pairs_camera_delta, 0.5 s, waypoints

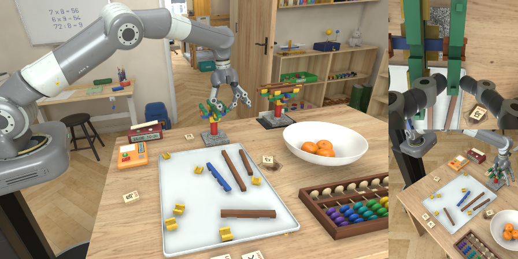R 141 -101 1004, 13 87 47, 97 -21 12, 16, tips 0 -20 175, 30 96 176, 0 18 178, -30 95 176. Base. Camera 552, -7 -89 -45

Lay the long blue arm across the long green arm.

position x=-1 y=-10 z=-5 grip=+4 thumb thumb_x=+0 thumb_y=-2 thumb_z=+0 index index_x=+0 index_y=+22 index_z=-13 middle middle_x=+0 middle_y=+2 middle_z=+1 ring ring_x=+0 ring_y=+25 ring_z=-15 | base forward=+0 left=+0 turn_left=+0.0
